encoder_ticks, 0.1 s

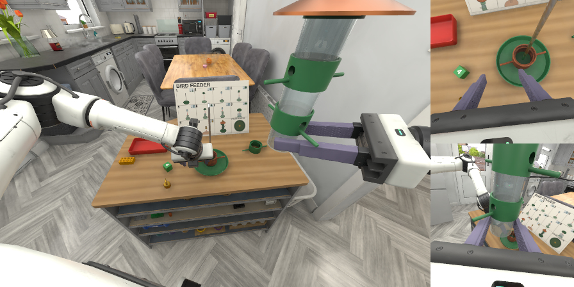R joints 90 72 -83 127 137 -28 -44, 417 -54 1074, 26 93 -26, 96 -26 0, 55. L joints 99 39 -117 114 -122 74 -73, 510 209 801, 45 19 -87, 38 -92 0, 80. Torso joints 287. Head 16 42. Camera 151 23 1263, 72 20 -67, 27 -96 0
3067,2865,1103,3496,3603,1734,1543,55,3179,2488,711,3350,658,2887,1218,80,287,2226,2526

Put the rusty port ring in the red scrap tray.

3064,2866,1105,3497,3607,1735,1539,44,3154,2394,704,3318,556,2936,1312,86,287,2225,2526
